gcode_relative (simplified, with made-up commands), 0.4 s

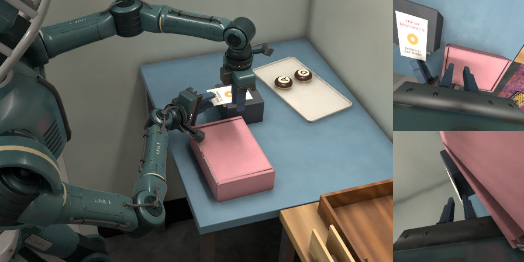R 549 231 903, 80 56 -21, -25 -1 -97, 20. L 594 111 971, 2 0 -100, 5 -100 0, 23. Base. Camera 202 -1006 1877, 19 74 -65, 97 -25 -1

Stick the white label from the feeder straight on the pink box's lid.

T1 G91 G1 X9.9 Y6.6 Z-0.9
